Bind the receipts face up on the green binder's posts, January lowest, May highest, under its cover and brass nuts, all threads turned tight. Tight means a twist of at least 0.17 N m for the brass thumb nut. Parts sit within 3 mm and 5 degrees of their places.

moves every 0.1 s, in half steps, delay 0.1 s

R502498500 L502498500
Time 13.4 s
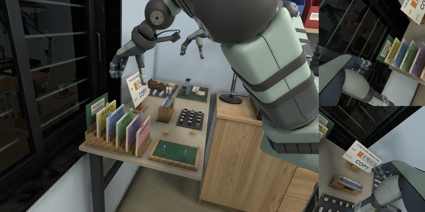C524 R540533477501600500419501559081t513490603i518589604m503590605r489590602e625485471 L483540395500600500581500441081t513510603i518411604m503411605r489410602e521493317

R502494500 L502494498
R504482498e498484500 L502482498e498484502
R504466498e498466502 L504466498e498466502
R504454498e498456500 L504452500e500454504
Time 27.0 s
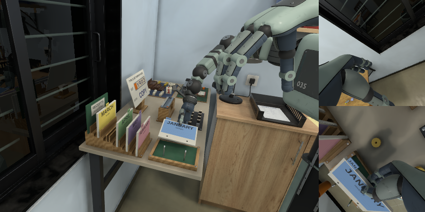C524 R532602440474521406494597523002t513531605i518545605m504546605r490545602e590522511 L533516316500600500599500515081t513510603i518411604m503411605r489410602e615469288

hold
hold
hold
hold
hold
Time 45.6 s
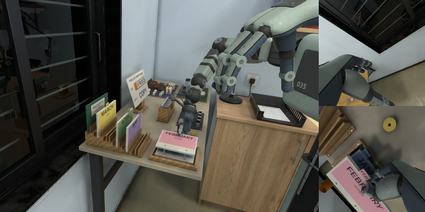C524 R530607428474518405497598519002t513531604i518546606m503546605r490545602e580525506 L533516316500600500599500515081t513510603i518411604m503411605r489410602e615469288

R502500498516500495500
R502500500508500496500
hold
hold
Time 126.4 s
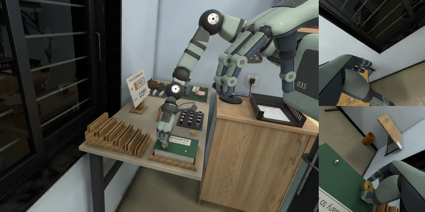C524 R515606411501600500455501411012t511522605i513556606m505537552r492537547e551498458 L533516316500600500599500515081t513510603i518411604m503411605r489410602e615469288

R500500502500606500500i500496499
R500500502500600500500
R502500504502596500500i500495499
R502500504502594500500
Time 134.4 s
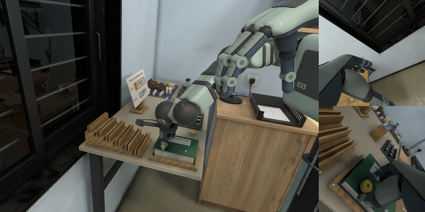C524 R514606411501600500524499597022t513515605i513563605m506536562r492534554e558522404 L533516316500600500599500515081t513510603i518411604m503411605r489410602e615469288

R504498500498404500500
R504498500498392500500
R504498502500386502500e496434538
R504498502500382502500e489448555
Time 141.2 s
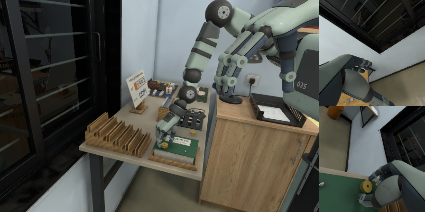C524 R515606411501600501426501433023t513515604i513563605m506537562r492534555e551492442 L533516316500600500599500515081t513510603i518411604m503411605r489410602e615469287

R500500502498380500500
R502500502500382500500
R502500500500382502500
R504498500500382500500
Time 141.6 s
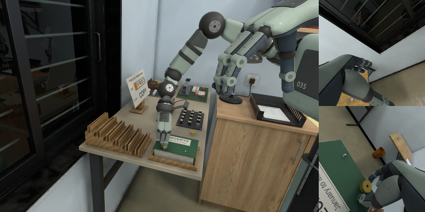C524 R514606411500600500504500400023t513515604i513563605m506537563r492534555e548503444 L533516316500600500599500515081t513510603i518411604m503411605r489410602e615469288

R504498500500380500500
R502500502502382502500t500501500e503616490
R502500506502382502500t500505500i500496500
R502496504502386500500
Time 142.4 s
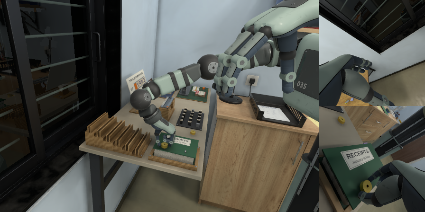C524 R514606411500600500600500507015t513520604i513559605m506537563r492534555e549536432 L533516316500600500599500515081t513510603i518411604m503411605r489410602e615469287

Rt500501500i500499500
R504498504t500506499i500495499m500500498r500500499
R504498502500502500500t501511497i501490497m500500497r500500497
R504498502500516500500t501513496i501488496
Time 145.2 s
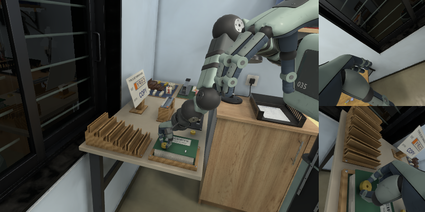C524 R514606411500600500453500588010t512524604i513555605m506538553r491536547e554505415 L533516316500600500599500515081t513510603i518411604m503411605r489410602e615469288

R504500504500596500500t501504499i500496499e523574447
R504498502500582500500t500501500i500501500
R506496500t500501500e515544475
R506498500498500500500t501500500i500502500e500494494
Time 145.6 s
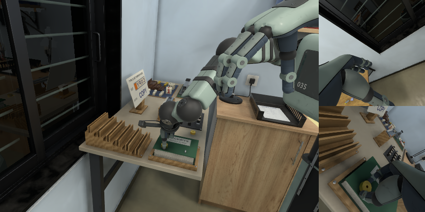C524 R514606411500600501522499597012t512522604i513555605m506538553r491536547e558521405 L533516316500600500599500515081t513510603i518411604m503411605r489410602e615469288

R506498506500454500500t500499500e489448517
R504500504500416500500t500497500i500502500
R504498500498396500500t500494499i500505500m500499502r500499502e486426539
R504498500498386500500t500493500m500500505r500498505e488432545
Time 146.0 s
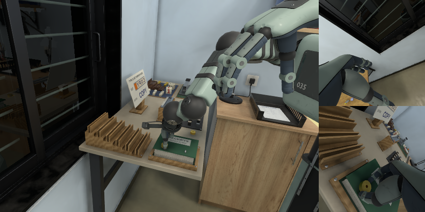C524 R514606411500600501495499600015t513520604i513557605m506538553r491536547e556512408 L533516316500600500599500515081t513510603i518411604m503411605r489410602e615469288

R504498500498382500500t500496500i500504500m500500505r501498506
R502500502500382502500m499500505r501499505
R502500502500386502500m499499504r500500504
R502498502498390500500m500499504
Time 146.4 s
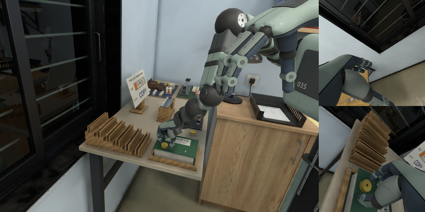C524 R515606411501600500420500560023t512515604i513562605m506538558r492534553e555498417 L533516316500600500599500515081t513510603i518411604m503411605r489410602e615469288

R502498504498396500500
R502498504498400502500
R500498504500404502500
R498498504500400502500
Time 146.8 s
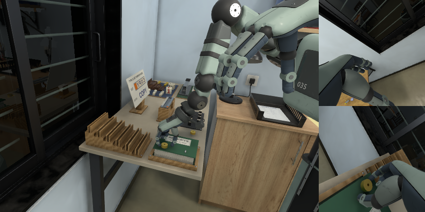C524 R515606411501600500401501487022t512515604i513563605m505537562r491534555e553491430 L533516316500600500599500515081t513510603i518411604m503411605r489410602e615469288

R498498502498398500500
R500498500498392500500
R500498500498384500500
R500500502500380502500
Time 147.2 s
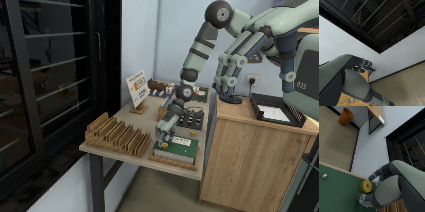C524 R515606411501600500437501423022t512515604i513563605m506537562r491534555e551493441 L533516316500600500599500515081t513510603i518411604m503411605r489410602e615469288

R502500502500380502500
R502500500500380500500
R504498500500382500500
R504498500500382500500
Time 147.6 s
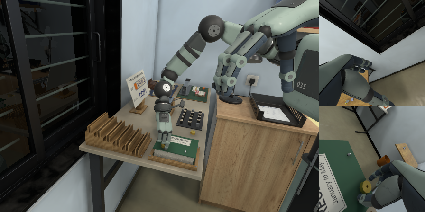C524 R514606411500600500520500402022t512515604i513563605m506537562r491534555e548506442 L533516316500600500599500515081t513510603i518411604m503411605r489410602e615469288

R504500502500386500500e500618504
R502500506502386502500t500503500i499498500
R502498506502384502500t500505500i499497500
R504496502502398500500i500496500
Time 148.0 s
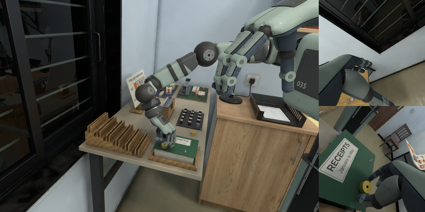C524 R514606411500600499588500453021t512516604i513563605m506537562r491534555e547528441 L532516316500600500599500515081t513510603i518411604m503411605r489410602e615469287

R504494498502420498500t500504500e511522448
R504496498500458500500t500503500i500496500
R504496502500506500500t500503500
R504498506500550500500t500503500i500497500
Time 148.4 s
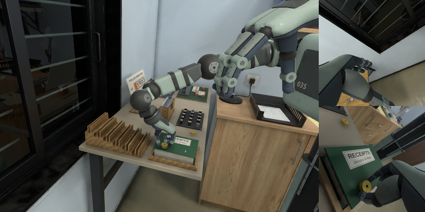C524 R514606411501600500600499508014t513521604i513558605m506537562r491534555e549535432 L533516316500600500599500515081t513510603i518411604m503411605r489410602e615469287

R504498506500588502500t500501500i501500500
R504498502500608500500t501506499i501495499m500500499r500500499e485436553
R504496500500614498500t501511497i501490497m500500497r500500498
R504496500500616500500t501512497i501489497
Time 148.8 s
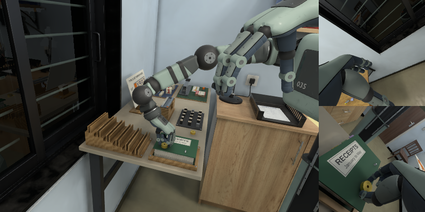C524 R514606411500600500589500455012t512523604i513556605m506537562r491534555e547526440 L532516316500600500599500515081t513510603i518411604m503411605r489410602e615469288

R504496500498616500500t502513497i502488497m500500497r500500498
R504496500498616500500m500500497r500500498
R502496500500614500500i501488497r500500498
R502496500500612500500m500500497r500500498
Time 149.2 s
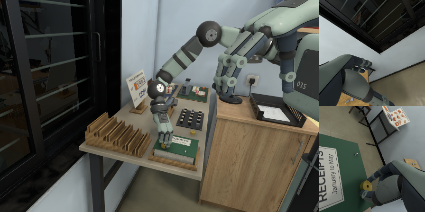C524 R515606411501600500523500403009t512524604i514555605m506537558r491534552e547506445 L533516316500600500599500515081t513510603i518411604m503411605r489410602e615469287

R502498500500614502500i501487496r500500498
R502498500500614502500e512460501
R502498500500614500500t502511497i502488497m500500498r500501498
R502498502500610500500t502510497i502489497r500501498
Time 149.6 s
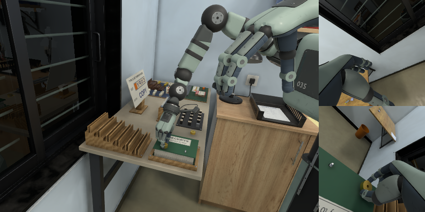C524 R515606411501600500443500418009t512525604i513556605m506537555r491534550e550494447 L533516316500600500599500515081t513510603i518411604m503411605r489410602e615469287

R502498502500602500500m500501498r500501498
R502498502500596500500i501489497r500501498
R502498500502596500500i501488496
R502498502502598500500
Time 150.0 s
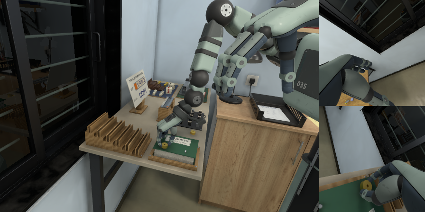C524 R515606411501600499402501481010t513525604i514556605m506537553r491536548e552491436 L533516316500600500599500515081t513510603i518411604m503411605r489410602e615469287

R502498502502604500500
R502498502500610500500t501512496i501487496
R502498502500616500500
R502498504502616500500
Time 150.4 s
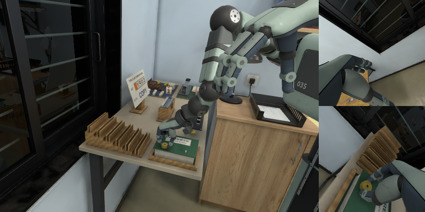C524 R515606411501600499415501553010t513524604i513555605m506538553r491536547e553498422 L533516316500600500599500515081t513510603i518411604m503411605r489410602e615469287

R504498504502614500500
R504498506500612500500i502489497e517568443
R504498506500600500500t501506499i501494499e523566443
R504498504500584500500t500501500i500501500e525570451
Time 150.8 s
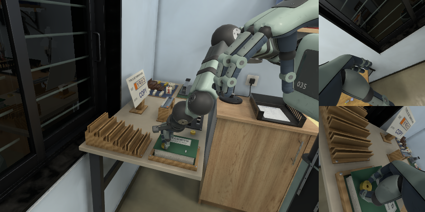C524 R514606411500600500484500599010t513523604i513554605m506538553r491536547e554511411 L532516316500600500599500515081t513510603i518411604m503411605r489410602e615469288

R504498502500562500500t500501500
R504498500498530500500t500500499i499502500
Ri500501500
Rt501499500i500501500
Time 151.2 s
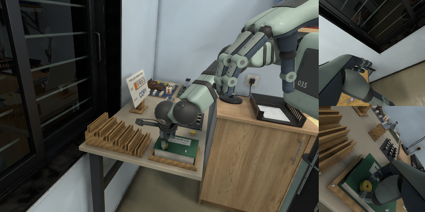C524 R514606411500600500530500596013t512522604i513557605m506538553r491536547e558523404 L533516316500600500599500515081t513510603i518411604m503411605r489410602e615468287

Rt500494500i500505500m500500501r500500501
Ri500507500m500499505r500499504
Rt500495500i500505500m500500505r500499504
Ri500501500m500500505r500499505
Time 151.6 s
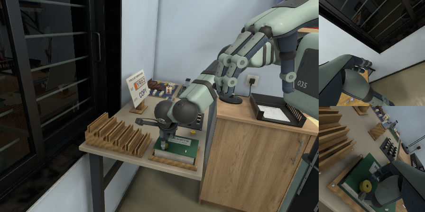C524 R514606411500600500530500595019t512518604i513562605m506537554r491536548e558523404 L533516316500600500599500515081t513510603i518411604m503411605r489410602e615468287

R504498504500496500500m500500505r500499504
R504498504500490500500r500499504
R504498506500470500500e491466510
R504498506500434500500m500500501 Le498502502
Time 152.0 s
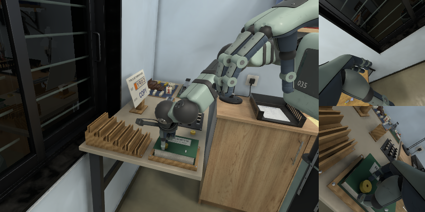C524 R514606411500600500526500597022t513516604i513563605m506537561r491534554e558522405 L533516316500600500599500515081t513510603i518411604m503411605r489410602e615468287

R504498502500406500500
R504500500500390500500e490430538
R502496500498384502500
R504500500498380500500
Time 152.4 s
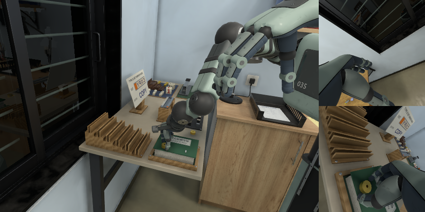C524 R514606411501600500465500594022t513515604i513563605m506537562r491534555e555506411 L533516316500600500599500515081t513510603i518411604m503411605r489410602e615469288

R504498502500382500500
R504498504500386502500
R502498504498390502500
R500500504498396502500
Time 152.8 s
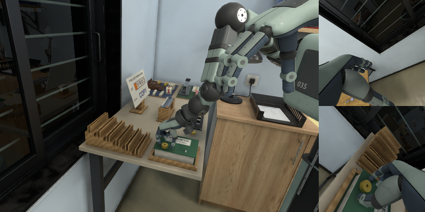C524 R515606411501600500406501533022t513515604i513563605m506537562r491534555e555494420 L533516316500600500599500515081t513510603i518411604m503411605r489410602e615469288

R500498504500404502500
R500498502500404500500e486502575
R500498502500398500500
R498500502498394500500
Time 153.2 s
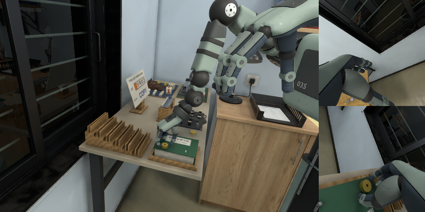C524 R515606411501600501408501461022t513515604i513563605m506537562r491534555e553490435 L533516316500600500599500515081t513510603i518411604m503411605r489410602e615469288

R500500502498388500500
R500500502498382500500
R502500502500380500500
R502500500500380502500
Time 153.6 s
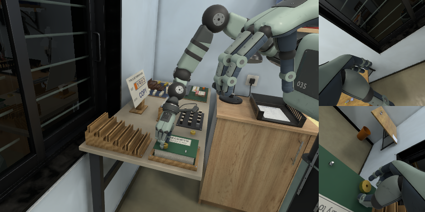C524 R515606411501600500465500406022t513515604i513563605m506537562r491534555e550497443 L533516316500600500599500515081t513510603i518411604m503411605r489410602e615469288

R502498500498382500500
R504498500500382500500
R504500502500382500500
R502500502502386502500t500501500i500499500e503604488
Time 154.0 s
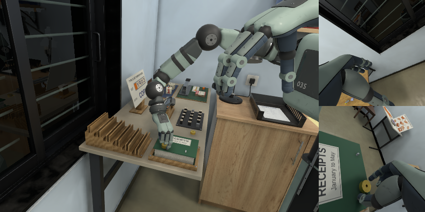C524 R514606411500600499551499414022t513515604i513563605m506537562r491534555e547514442 L533516316500600500599500515081t513510603i518411604m503411605r489410602e615469288

R500498508502386502500t500505500i500496500
R504494502500388500500
R506496502502408500500i500496500
R506496498502436500500t500503500i500496500e508514456
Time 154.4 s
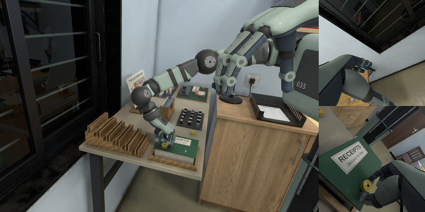C524 R514606411500600499598500482017t513519604i513560605m506537562r491534555e548533437 L533516316500600500599500515081t513510603i518411604m503411605r489410602e615469288

R504498500500482500500t500503500i500496500
R502496504500528500500e493480514
R502498506500570500500t500500501i500499500
R504498504500600500500t500504499i501494498m500500499r500500499
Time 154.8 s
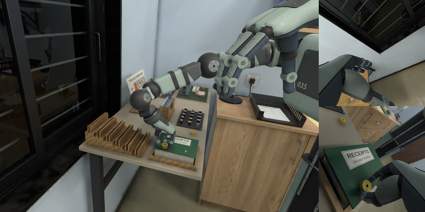C524 R514606411501600500600499499012t513522604i513557605m506537562r491534555e549533433 L533516316500600500599500515081t513510603i518411604m503411605r489410602e615469288

R504496502500612500500t501509498i502489497m500500497r500500497
R502496500500614500500t501512496i502487496
R502496498500614500500t501510497m500500497
R500496498500616500500t501511497i501487496m500500497r500500498
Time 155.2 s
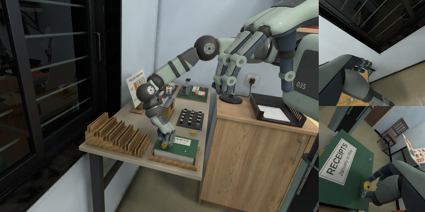C524 R515606411501600500571500429009t513525604i514555605m506537559r491534553e546518443 L533516316500600500599500515081t513510603i518411604m503411605r489410602e615469288

R500496500500616502500r500500498
R500496502500616502500m500500497r500500498e514432529
R498496502500614500500r500501498
R498496502500614500500
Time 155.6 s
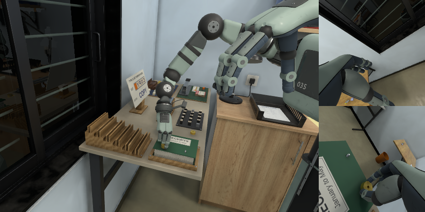C524 R515606411501600500492500400009t513525604i513555605m506537556r491534550e549501448 L533516316500600500599500515081t513510603i518411604m503411605r489410602e615469288

R498496504500614502500m500500498r500501498
R500496504502614502500
R500498504502606502500
R500498504500596500500m500501499r500501499
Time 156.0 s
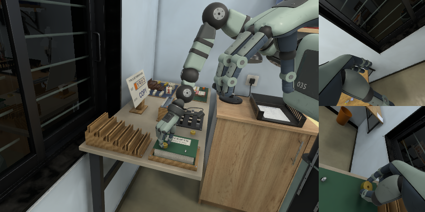C524 R515606411501600500420501440009t513525604i513555605m506537554r491535548e551493447 L533516316500600500599500515081t513510603i518411604m503411605r489410602e615469288

R500500504500592500500
R502500504502594500500t500508498i501489497r500501499
R502498506502598500500t500507498i501490498
R502498506502606500500t500508498i501489497
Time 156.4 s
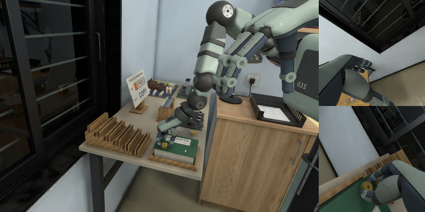C524 R515606410501600500400501505009t513525604i513555605m506538553r491536547e552494433 L533516316500600500599500515081t513510603i518411604m503411605r489410602e615469288

R504500506502614500500t501510497i501488496
R504500506502616500500t501511497i501487496
R506498506500616500500
R508498506500614498500e513566443
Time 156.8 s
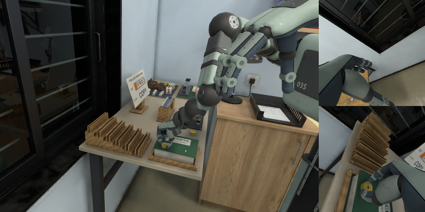C524 R514606410500600500434500575010t513524604i513554605m506538553r491536547e552503419 L532516316500600500599500515081t513510603i518411604m503411605r489410602e615469288

R508500506500608498500t501509497i501490497e521566437
R508500504500596498500t500504499i500497499e525572437
R508498502500582498500t500501500i500501500e531582448
R508498498498552500500t500501500i500502500
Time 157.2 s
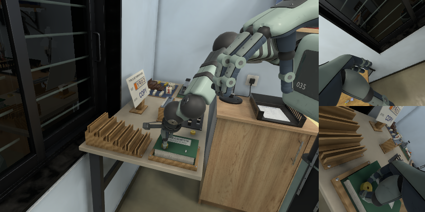C524 R514606411500600500507500600011t512522604i513554605m506538553r491536547e556516408 L532516316500600500599500515081t513510603i518411604m503411605r489410602e615469288

Rt500501500
Rt500499500i500501500
R502498504t500497500i500502500
R502498504500500500500t501494500i500506500m500499502r500499502
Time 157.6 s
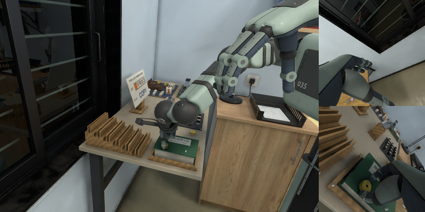C524 R515606411500600500530500595013t512522604i513557605m506538553r491536547e558524404 L533516316500600500599500515081t513510603i518411604m503411605r489410602e615469288

Rm500499506r500499504
Rt500496500m500498506r500499504
R504496504i500501500m499499506r500499505
R504482504m499500504r500499504
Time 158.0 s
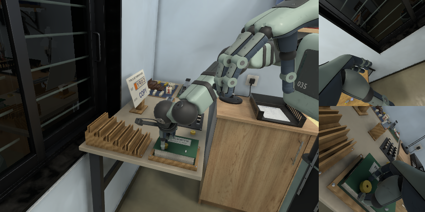C524 R514606411500600500530500595020t513517604i513563605m506536558r491535550e558524404 L533516316500600500599500515081t513510603i518411604m503411605r489410602e615469288

R504468506500496500500r500499504e496458504
R511462517502482500500e489424519
R521464527500464500500m500500501e486404535
R528472536500444500500e485408553
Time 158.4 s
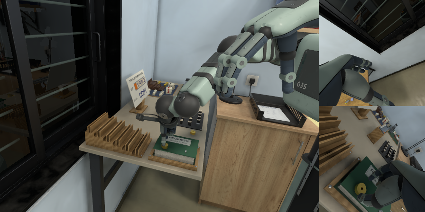C524 R515601412500600501524499597021t512516604i513563605m505536561r491534555e557514406 L533516316500600500599500515081t513510603i518411604m503411605r489410602e615469288

R534482544500430500500e491416558
R535488550500422500500
R537492554500414500500
R535494558500410500500
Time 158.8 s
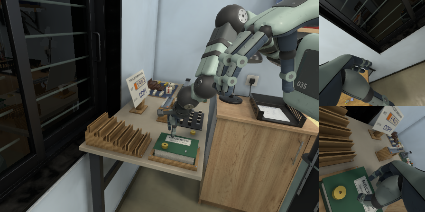C524 R521596420500600500476500597021t512516604i513563605m505536562r491534555e555494418 L533516316500600500599500515081t513510603i518411604m503411605r489410602e615469288

R529494562500408500500
R519496561500410500500
R507500562500412500500
R499502558500422500500e503476592
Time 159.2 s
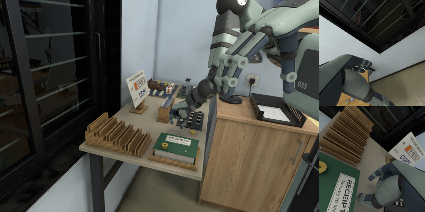C524 R526595432500600500421500561021t512516604i513563605m505536562r491534555e556483431 L533516316500600500599500515081t513510603i518411604m503411605r489410602e615469288

R497502550500436500500e510480577
R498502544500442500500e513488589
R508508540500442500500
R526516537500442500500
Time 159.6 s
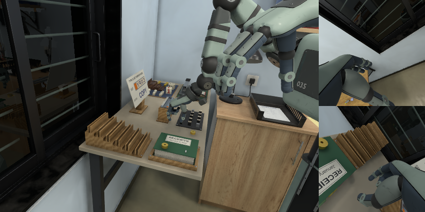C524 R526596444501600500401501514021t512516604i513563605m505536562r491534555e558479450 L533516316500600500599500515081t513510603i518411604m503411605r489410602e615469288

R540522538500442502500
R550526537500440502500
R562530537500436502500
R570534536500434502500
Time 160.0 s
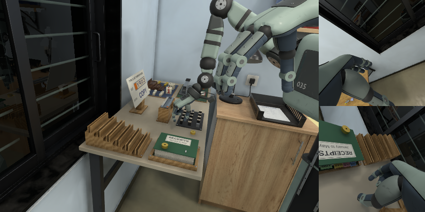C524 R534601452501600500404501473021t512516604i513563605m505536562r491534555e563485476 L533516316500600500599500515081t513510603i518411604m503411605r489410602e615469288

R566532532500440502500
R561530527500448500500
R543520518500462500500
R527512511500476500500
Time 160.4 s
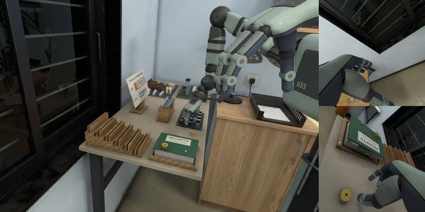C524 R548608459500600500424500435021t512516604i513563605m505536562r491534555e568494489 L533516316500600500599500515081t513510603i518411604m503411605r489410602e615469288

R514506505500488500500
hold
hold
hold
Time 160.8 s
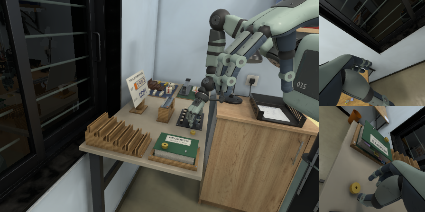C524 R551610460500600500432500426021t512516604i513563605m505536562r491534555e568496491 L533516316500600500599500515081t513510603i518411604m503411605r489410602e615469288

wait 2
R500500498
hold
R502498498
R502498498
hold
R502502500
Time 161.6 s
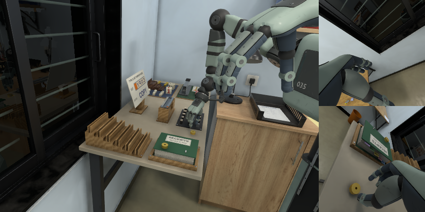C524 R551610460500600500432500427021t512516604i513563605m505536562r491534555e568496491 L533516316500600500599500515081t513510603i518411604m503411605r489410602e615469288

R504512498502500500500
R504524496
R504530496
R504530496
